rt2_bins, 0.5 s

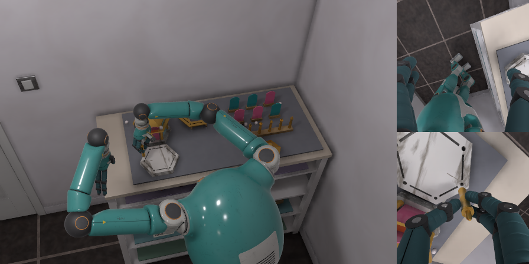R 519 102 129, -1 7 -100, -25 97 7, 4, tips 0 -11 145, 12 11 147, -12 9 146. L 355 340 287, 0 1 -100, 73 -69 -1, 126, tips 0 75 145, 12 -74 147, -12 -74 147. Base. Camera -631 598 1682, 53 -37 -76, -56 -83 1

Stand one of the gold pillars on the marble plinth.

0 128 128 110 133 126 128 255 128 128 128 128 127 127 128 128 128 128 128 128 128 128 128 0 128 128 128 128 128 128 128 128 128 128 128 128
